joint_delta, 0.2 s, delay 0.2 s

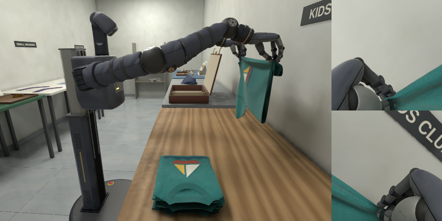R joints 103 20 -76 44 56 -50 29, 839 -205 410, 50 0 -87, 87 1 50, 0, tips 16 38 125, 21 52 126, 2 50 126, -12 47 122, -28 49 109. L joints 90 14 -38 47 28 -61 18, 833 211 410, 50 1 -87, -87 -1 -50, 0, tips 15 -37 125, 22 -51 126, 5 -53 126, -12 -47 122, -28 -49 109. Torso joints 643. Base. Camera 486 -1009 443, -10 95 -29, 100 9 -2

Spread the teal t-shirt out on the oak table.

R494542497589475474550500t505539479i497476489m502489494r500500500l500500500 L472526503582495462524500t505461479i496524488m500512493r500499500l500500500 B500500500
